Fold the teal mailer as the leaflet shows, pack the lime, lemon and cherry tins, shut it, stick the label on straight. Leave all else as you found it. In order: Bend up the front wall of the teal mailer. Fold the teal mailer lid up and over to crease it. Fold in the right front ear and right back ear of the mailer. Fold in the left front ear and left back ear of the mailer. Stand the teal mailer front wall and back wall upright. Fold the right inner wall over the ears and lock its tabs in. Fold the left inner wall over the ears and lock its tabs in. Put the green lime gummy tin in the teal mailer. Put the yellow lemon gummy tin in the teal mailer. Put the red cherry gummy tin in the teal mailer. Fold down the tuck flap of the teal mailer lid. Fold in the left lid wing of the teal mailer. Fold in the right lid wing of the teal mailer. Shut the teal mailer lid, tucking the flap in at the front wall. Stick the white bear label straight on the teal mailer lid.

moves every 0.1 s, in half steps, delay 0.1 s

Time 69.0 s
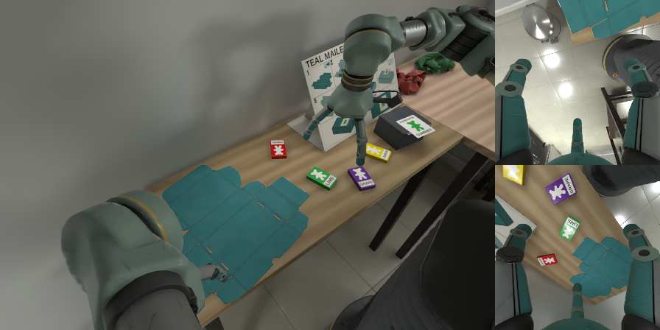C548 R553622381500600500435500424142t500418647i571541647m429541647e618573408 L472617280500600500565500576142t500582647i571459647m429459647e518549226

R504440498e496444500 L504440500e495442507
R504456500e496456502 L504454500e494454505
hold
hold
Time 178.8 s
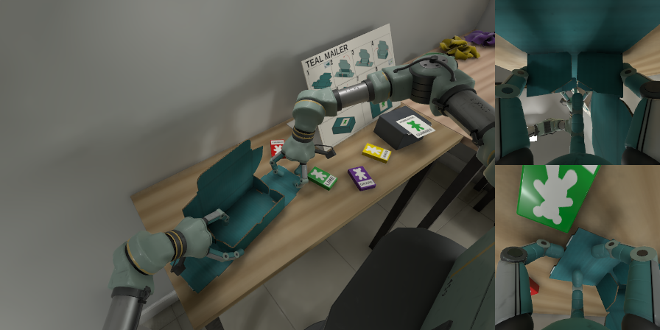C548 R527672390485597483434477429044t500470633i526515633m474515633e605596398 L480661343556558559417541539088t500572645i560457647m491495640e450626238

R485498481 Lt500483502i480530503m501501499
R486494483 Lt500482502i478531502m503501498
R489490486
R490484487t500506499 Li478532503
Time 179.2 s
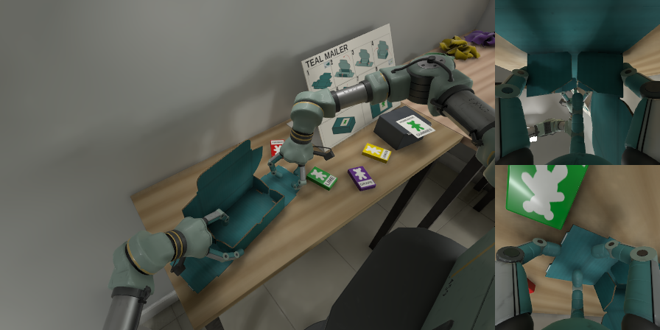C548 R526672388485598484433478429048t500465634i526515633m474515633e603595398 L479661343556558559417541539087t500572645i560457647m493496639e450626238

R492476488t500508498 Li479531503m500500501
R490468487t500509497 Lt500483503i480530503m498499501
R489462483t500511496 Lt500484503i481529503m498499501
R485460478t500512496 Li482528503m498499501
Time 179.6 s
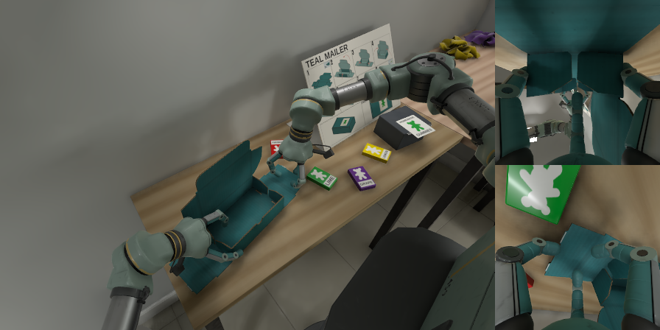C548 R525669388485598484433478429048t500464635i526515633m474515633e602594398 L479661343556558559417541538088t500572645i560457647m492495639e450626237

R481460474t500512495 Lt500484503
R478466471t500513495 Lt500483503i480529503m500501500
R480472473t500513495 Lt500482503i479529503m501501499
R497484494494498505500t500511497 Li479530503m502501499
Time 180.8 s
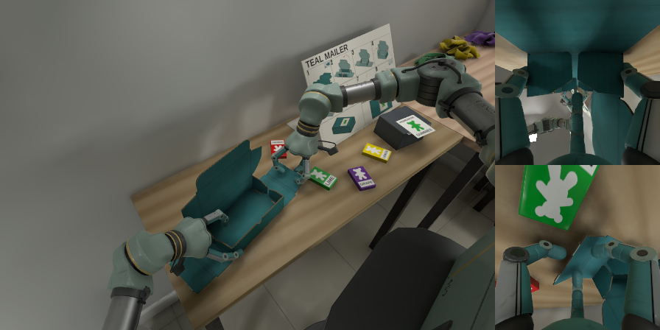C548 R527670390477594474437465431043t500472632i526515633m474515633e610598398 L479661343556558559417541538088t500573645i560457647m492495639e450626237

R467490462509500492500e449480498
R474474467e458472499
R480456470e472468499 Li481528503
R483440470500500500500e483468499
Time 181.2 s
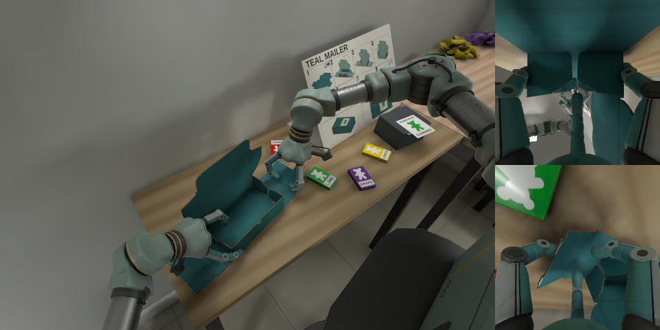C548 R523669384480595478435470430044t500470633i526515633m474515633e604596398 L479661343556558560417541538088t500572645i560457647m492495640e450626237

R480432470499500501500e482468498
R464430473496500504500e469472496
R448432480496500504500e459478495
R440440480494500505500e449484493 Le504502504
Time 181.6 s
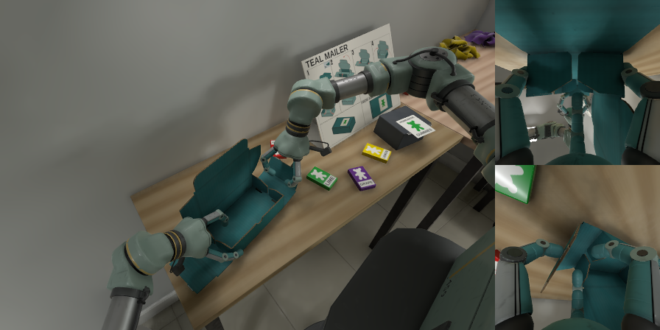C548 R520660381480595477435470430045t500469633i526515633m474515633e601591398 L479661343556558559417541538088t500573645i560457646m492495640e450626237

R439448473493500507500t500502499e448490491 Li481530503
R440458466488500511500t500500499i499499500m501500500e456498492
R443466460485500514500t500502499i496497498m504498498
R447476459484500515500t500503499i495497498m505497498
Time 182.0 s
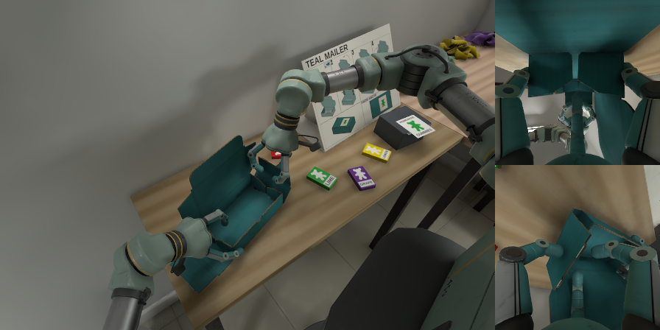C548 R511652377477594474436465431045t500469633i526515633m475515633e594589397 L479661343555558560417540538088t500573645i559457647m492495640e450626237

R456486462484500515500 Lt500482503i482531503m500501500
R470494471488500511500t500503499i497498499
Rt500504499i497498500m502499500
Rt500501500i502501501m497501501 Lt500481503i481532502m501501499
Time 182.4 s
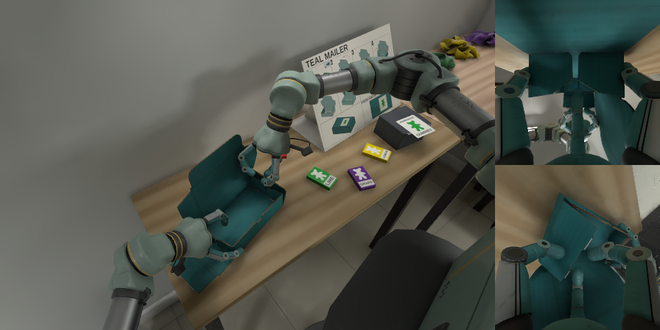C548 R503649371469589466440455435035t500471632i521512631m480512631e591591396 L479661343555558560417540538087t500573645i559457647m492496640e449627237

Rm496502501
Ri504502501
Rt500499501m496502501
hold
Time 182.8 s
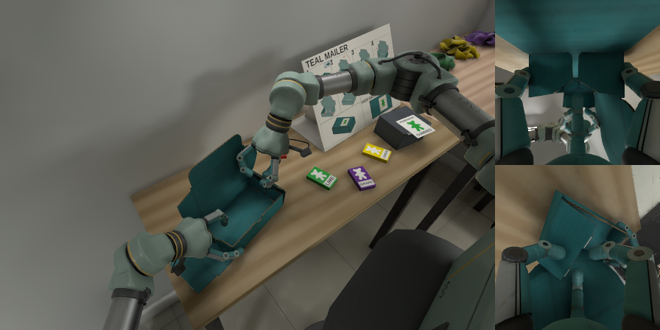C548 R502649370468588465440453435038t500472631i524513632m478513631e591592396 L479661343555558560417540538087t500573645i559457647m493496639e449627237

R500500500t500498501i501501500
R506500500500498500500
R528496507501490507500t500498501i502501501m497501501
R556492513502480514500t500497502i503502502m496502502
R577490529505466523500t500496502i504502502m496502502 Lt500480503i481533502m501500500
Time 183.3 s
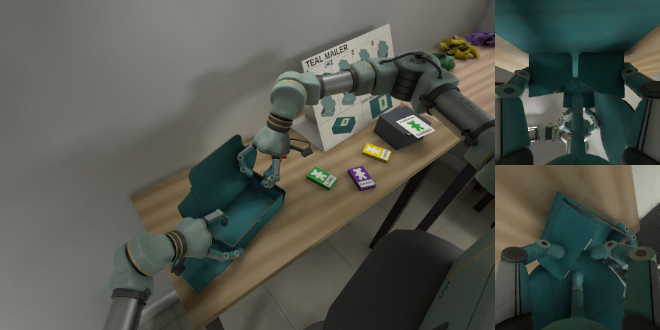C548 R504649371468588465442453433042t500470632i525514632m475514632e592592396 L479661343555557560417540538087t500573645i559457647m493496639e449627237

R588492544508454529500m496502501
R587490561516442532500
R584486572523432533500t500499500m499501500
R584488586533424532500
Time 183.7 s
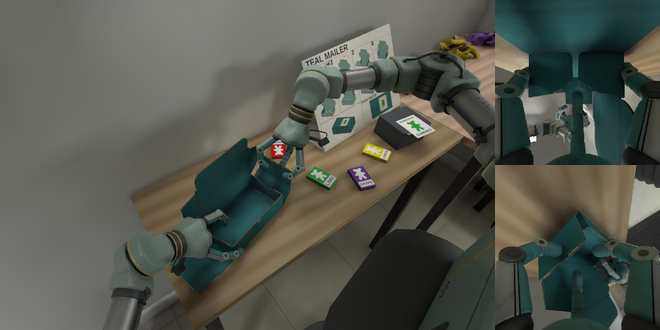C548 R516647378464585461468450420050t500467634i528516634m471517634e606594398 L479661343555558560417540538086t500573645i559457647m494496639e449627237

R586500595539418529500t500501500 Lt499481503i482532502
R582534593542416527500t500501500
R574568581543418523500
R552590558535438511500 Li483532502m499499500
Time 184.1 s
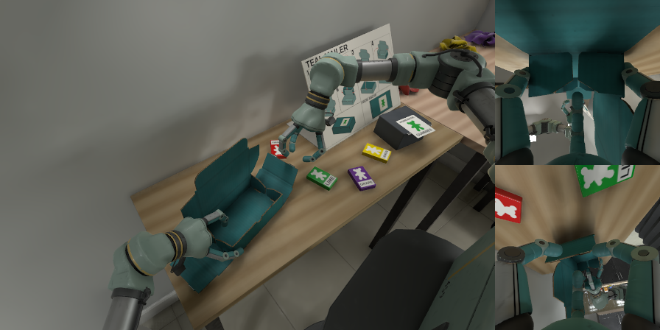C548 R528648390466586463506463407050t500467634i529516634m471517634e617593398 L479661343555558560417540538086t500573645i559457647m494496639e449627237

R532594533528464501500
R507580504517484495500
R488562484511496495500
R484536480 Lt499480503i481533502m501501500
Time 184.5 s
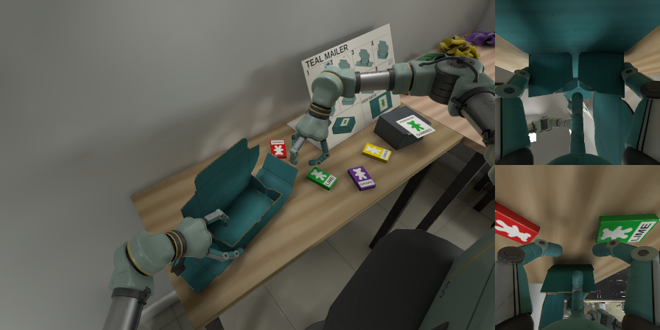C548 R534662398471591469532479408050t500467634i529516634m471517634e619597398 L479661343555558560417540538087t500573645i559457647m493496639e449627237

R488518484503500497500
hold
hold
hold
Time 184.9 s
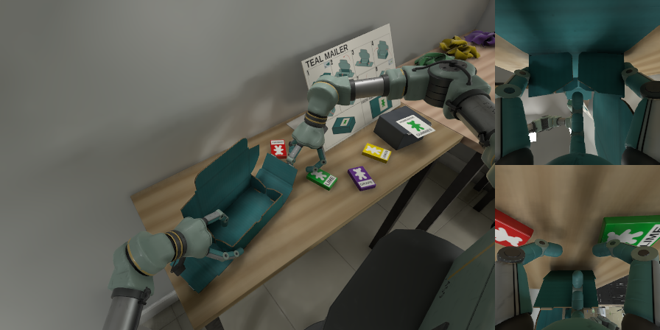C548 R532667396473592471532480408050t500467634i529516634m471517634e616599398 L479661343555558560417540538086t500573645i559457647m494497639e449627237

hold
R472502485500496503500t500508499i493496499m507495499 Lt499481503i483532502m499499500
R447506470498494507500t500512499i490494499m510494499e448508500
R429500451492494515500i491495499
R430488440485496522500t500508499m505497499
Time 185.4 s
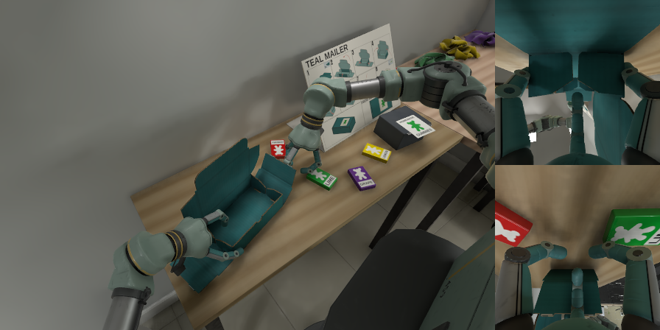C548 R528668393473591470535480408033t500476633i522512633m478512633e614599398 L479661343555558560417540538087t500573645i559457647m493496639e449626237

R437468433479498528500t500505499i495497499m505497499 Lt499480503i481533502m501501500
R444452432475498532500i496498500m505497500
R447442435471498533500t500499499i498499499m502499499
R451444439468498533500t500505497i491495495m507496495
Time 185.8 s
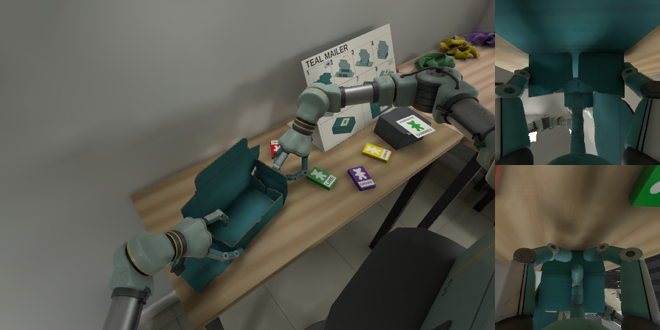C548 R519664385462584462538477411020t500482632i516509633m484509632e610602398 L479661343556558560417540538086t500573645i559457647m494496639e450626237

R455456446468498530500t500510494i485492489m513493490
R462472454468498527500t500511494i486492490m513493491 Lt499481503i483532502m499499500
R475498468474498522500t500496504i506503505m493504507 L507502499496496501500
R486518483478498518500m490507509 L508500500494492503500
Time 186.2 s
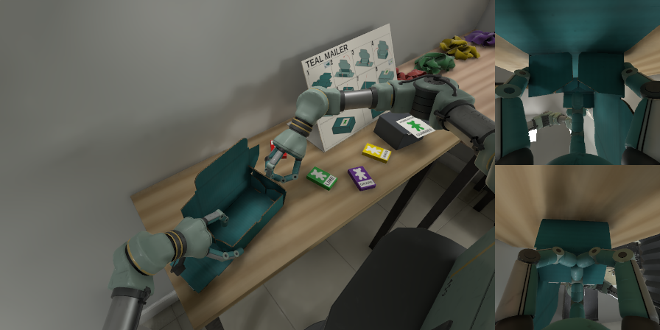C548 R510656375449568447545468417000t500490627i507503626m493503626e610608397 L479661343555558560417540538086t500573645i559457647m494496639e450626237

R497532494t500494504i507505505m488508508 L508494500497492500500
R501538499t500496502i505503502m491506505 L506490500503494497500t499480503i481533502m501501500
R503534497i504502503m493504504 L504490499
R500526494500500500500t500496502i505502503 Lt499480503i478531502
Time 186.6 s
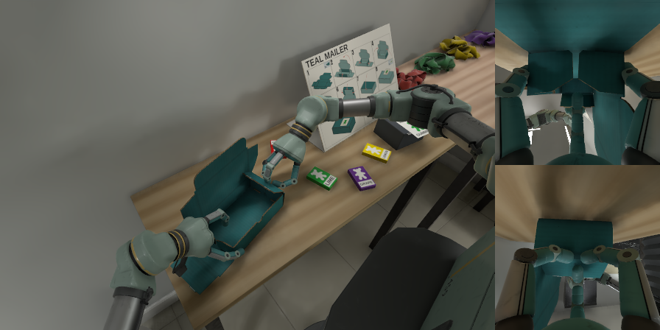C548 R509658375445560442547465419016t500485631i512507630m483510633e610614396 L480660343553559560415541534088t500574645i561459647m493496639e449625237

Rt500497502i504502503m500500502
Rt500501500i501499501m503498499
R500514492t500505498i497497499m508495496
Ri496498498m508495496 Lt499481503i478529502m499499500
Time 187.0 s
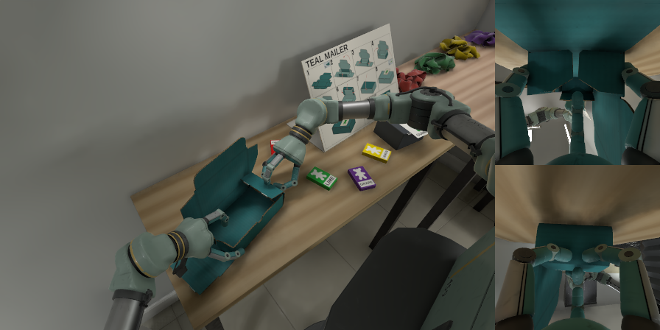C548 R509660375445559441547464419023t500483632i514508632m479513634e611615395 L480660343554558561416542534087t500574645i562459647m494497639e450625236

R500510492 Lt499484503i482524503m498499501
Lt499487503i484523503m490494505
Lt500494503i490513504m475486510
Lt500503502i502503502m458475511
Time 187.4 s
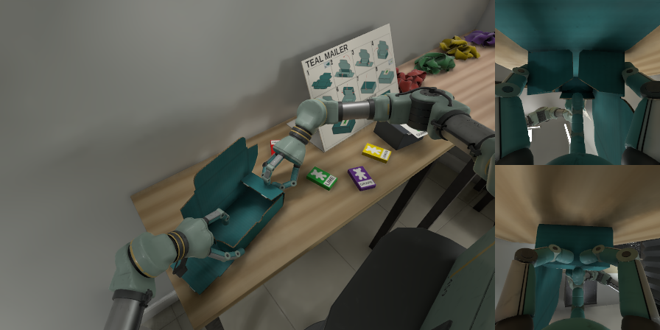C548 R509661375444559441547464419019t500485631i512506630m479513633e611615395 L480660343554558561416542534093t500575645i562459647m488493642e450625236

Lt500506501i506500500m453473505
Lt500503501i507499499m464479498
Lm476486495
Lt500499501i503501500
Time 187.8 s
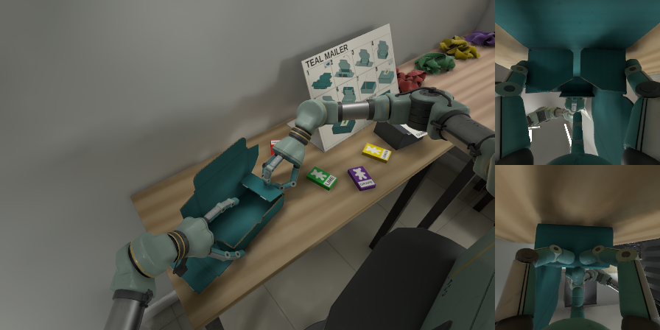C548 R509661374445559441547464419017t500486630i511506630m480512632e610615395 L480659343553558562416541534137t500582646i568459647m442466651e450625236

Li502501500
Li501502501
R503518497503500497500
R504528499504500496500 Lt500501500i498503501
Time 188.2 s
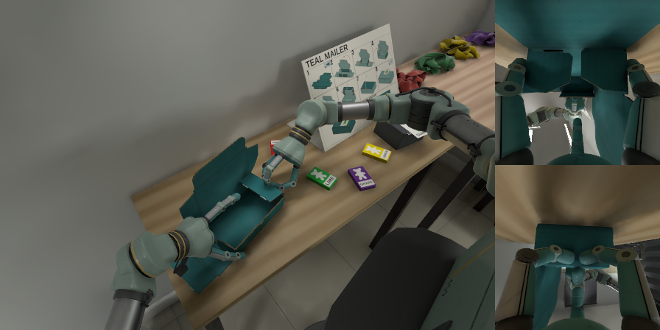C548 R509661374445559441547464419017t500486630i511506630m480512632e610615395 L480659343553558562416541535142t500581647i574457646m430459647e450625236

R506540497
R506544500506500495500 Li497503501
R504538499516500485500
R503530497531502471500i499500500m510495496 Lt500499500
